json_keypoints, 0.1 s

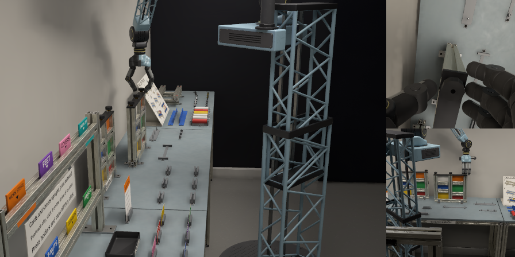R 755 199 1105, -1 0 -100, -64 -77 0, 38, tips 0 -31 176, 30 29 178, 0 30 178, -30 29 178. Base. Camera -1246 1716 1621, 70 -66 -28, -69 -73 1
{"arm": {"points": [756.0, 198.7, 1224.7, 773.6, 220.9, 1104.6, 737.0, 176.5, 1104.8], "thumb": [0.0, -30.7, 175.5], "index": [30.3, 29.3, 177.9], "middle": [0.0, 30.1, 177.7], "ring": [-30.3, 28.7, 177.8]}, "base": [0.0, 0.0, 0.000]}

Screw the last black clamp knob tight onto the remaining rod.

{"arm": {"points": [755.2, 198.2, 1224.7, 762.3, 225.5, 1104.6, 747.3, 170.4, 1104.8], "thumb": [0.0, -31.2, 175.6], "index": [30.3, 29.6, 177.8], "middle": [0.0, 30.0, 177.5], "ring": [-30.3, 28.3, 177.6]}}
